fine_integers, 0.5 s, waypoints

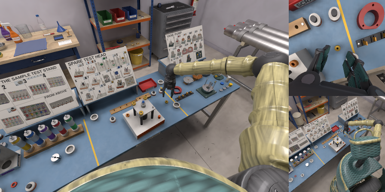R 767 -402 115, 0 0 -100, -41 -91 0, 50. Head -16 48. Camera 125 -24 889, 64 -19 -74, -28 -96 0
76678,-40183,11481,30711,-6524,-72,5011,-2838,8364

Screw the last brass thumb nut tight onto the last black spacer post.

76557,-40693,6863,30793,-6127,55,5011,-2833,8370
